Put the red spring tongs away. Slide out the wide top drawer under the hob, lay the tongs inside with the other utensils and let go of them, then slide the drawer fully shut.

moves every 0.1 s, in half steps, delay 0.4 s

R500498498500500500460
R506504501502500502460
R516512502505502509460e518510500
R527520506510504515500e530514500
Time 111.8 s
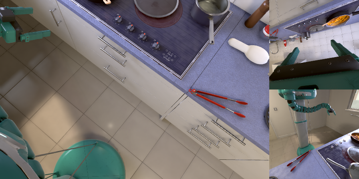C570 R429652367570548552438505578110e406634285

R535524509515506522460e546524504
R543528514521508527460e565540511
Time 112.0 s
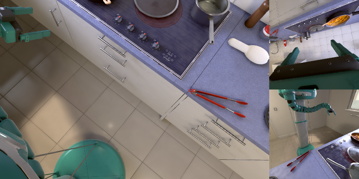C570 R429652367570548552438505578110e406634285

R546532516522508529467e578550522
R546532516522508529500
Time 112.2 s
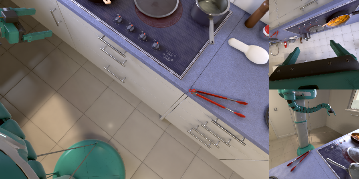C570 R431654368569550553439501579093e408636285

R547534514520508529500
R547534514520510531500
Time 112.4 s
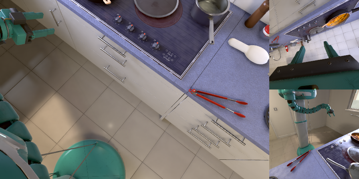C570 R434657369566552554441490580055e412638285

R547536514520510531500
R545534514518508531500
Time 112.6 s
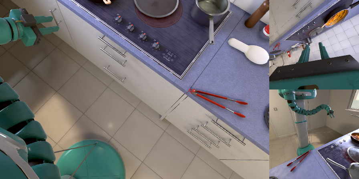C570 R439660371561555557445478581032e420643287

R545534514520508531500
R544532516520508531500
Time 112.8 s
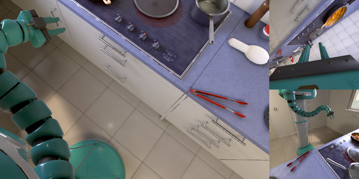C570 R444663372557556560450466580032e430648290

R545532514520510531500
R542530516520510531500
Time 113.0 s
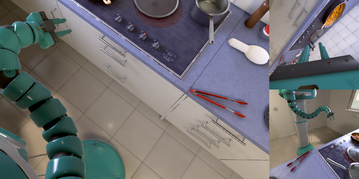C570 R448667374553558562457455578032e439653293

R542532516520508531500
R545530514520508531500
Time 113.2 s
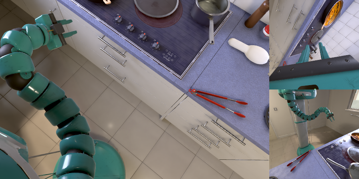C570 R452671375548559565465445576032e448657295

R547528514522508531500
R543530514522508531500
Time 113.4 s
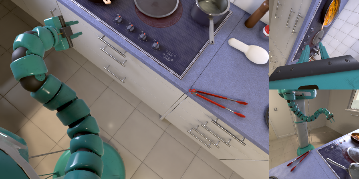C570 R457674377544559568474436572032e456661296

R545532514520508529500
R544528516522508529500
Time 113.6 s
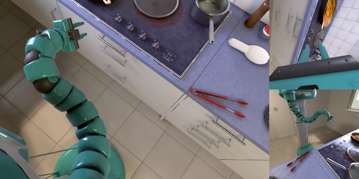C570 R461677379539559571484429568032e463666295

R547528514522508531500
R545528514520508529500
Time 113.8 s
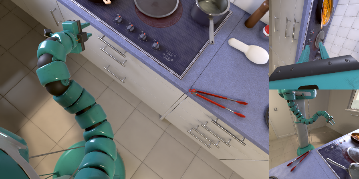C570 R466680380535557574494422562032e469670294

R541526512519506527500
R533520510515506522500
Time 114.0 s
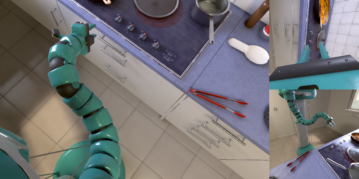C570 R471683382531555577504418557032e475675293

R525516507514504516500
R516512504509502509500
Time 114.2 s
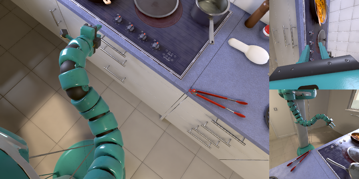C570 R476687384528552580516415550032e480679290

hold
hold
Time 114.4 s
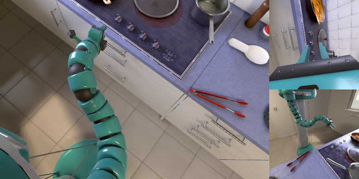C570 R480690385525550583525414544032e484683288

hold
hold
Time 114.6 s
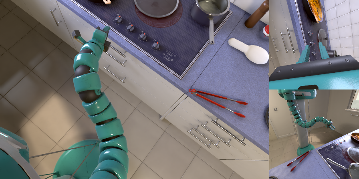C570 R482691386524547585530413540032e486685287

hold
hold
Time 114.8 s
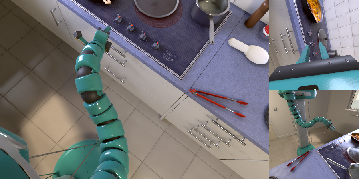C570 R483692386523547585531413539032e487686286

R496498497
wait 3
R498502498
R498508498e502510500
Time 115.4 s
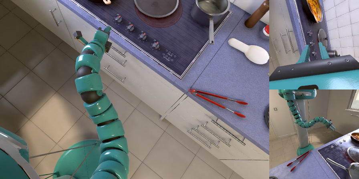C570 R483692386523547585531413539032e487686286

R498520500e502520502
R498530500e502532502
R498538498e500540500
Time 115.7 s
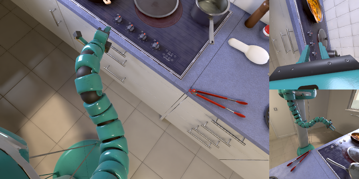C570 R483692386523547585531413539032e487686286

R498548498e500546498
R498550500e500546498
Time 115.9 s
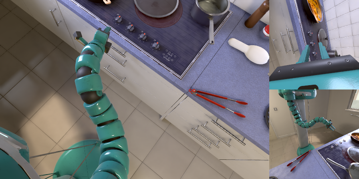C570 R483692386523547585531413539032e487687286

R498548500e500546498
R498542498e500544500
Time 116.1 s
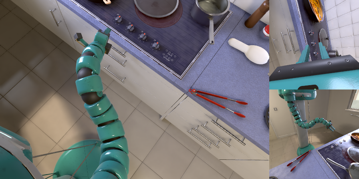C570 R483696386523547585531413539032e487690286

R498540498e500544500
R498542498e500544500
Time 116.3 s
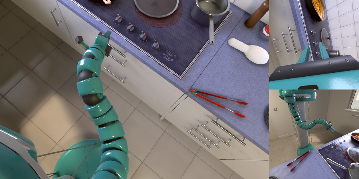C570 R483701386523547585531413539032e487695286

R500544498e500544500
R498540498e500542500
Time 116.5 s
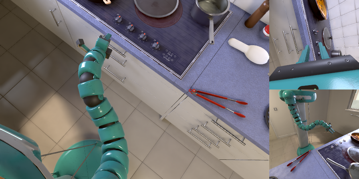C570 R482706386523547585531413539032e487700285

R498540500e500542500
R498540500e500542502
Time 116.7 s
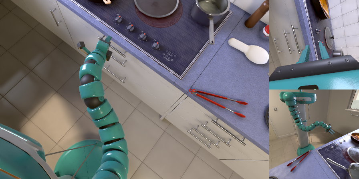C570 R482711386523547585531413539032e487705285

R498542500e500542500
R498538498e500540500
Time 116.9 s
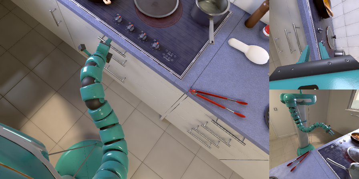C570 R483716386524547585531413539032e487709285

R498538498e500540500
R498540498e500542500
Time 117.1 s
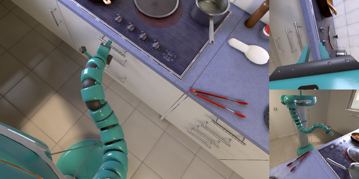C570 R483720386523547585531413539032e487714285

R498540500e500542500
R498540500e500542500
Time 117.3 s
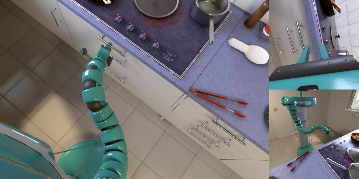C570 R483724386524547585531413539032e487718285

R498540498e500542500
R498540498e500542500
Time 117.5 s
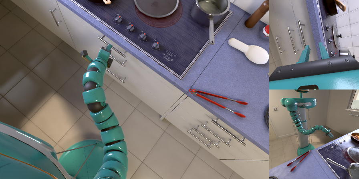C570 R483729386523547585531413539032e487722285

R500540500e500542500
R500538500e500540502
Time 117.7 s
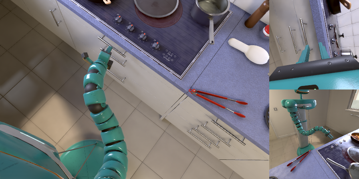C570 R482733386523547585531413539032e487727285

R498530498e502536502
R498520498e501528504
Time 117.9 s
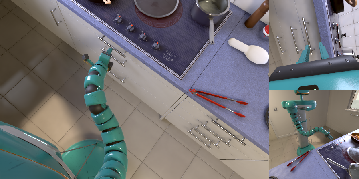C570 R482737386523547585531413539032e487731285

R498510498
R498502500
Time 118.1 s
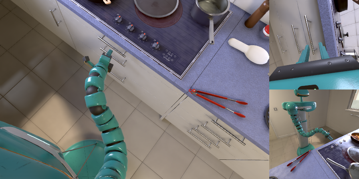C570 R483742386523547585531413539032e487736285

hold
hold
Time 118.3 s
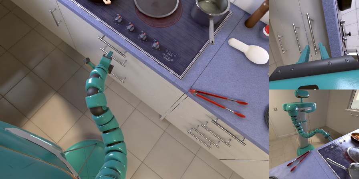C570 R483745386524547585531413539032e487740286

hold
hold
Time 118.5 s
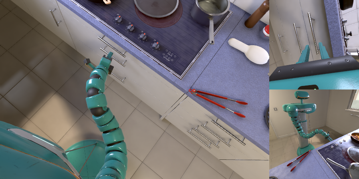C570 R483747386524547585531413539032e487742286

R502508514
R506516531
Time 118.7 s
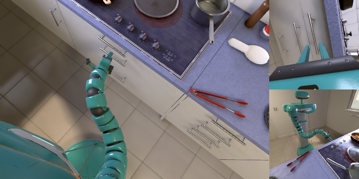C570 R483747386524547585531413539032e487741286

R511526552
R514532564
R514532562
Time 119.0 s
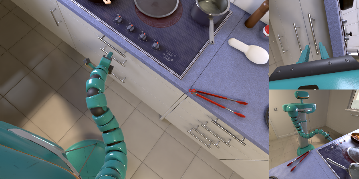C570 R483747386523547585531413539032e487741286

R511526552
R509520542
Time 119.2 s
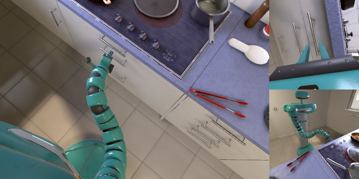C570 R483748389524547585531413539032e487741288

R508516531
R502508516
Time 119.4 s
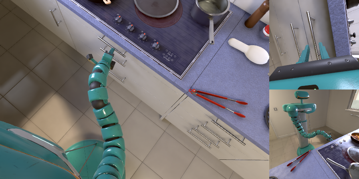C570 R485752396524547585531413540032e486741292

hold
R498498500
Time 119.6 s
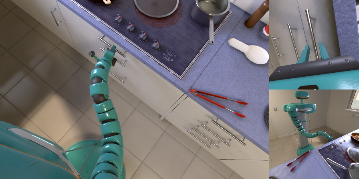C570 R487755402524547585531413539032e485740296

hold
hold
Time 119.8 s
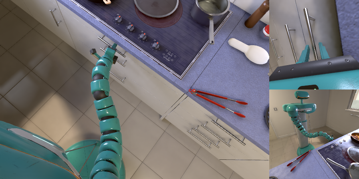C570 R488757406524547585531413539032e484739298

hold
R498498500500500500468
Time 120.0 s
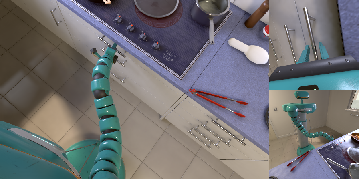C570 R488758407524547585531413539032e484739299

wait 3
R500500498
hold
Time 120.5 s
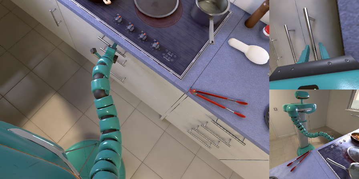C570 R488758407524547585531413539032e484739299

hold
R495498493
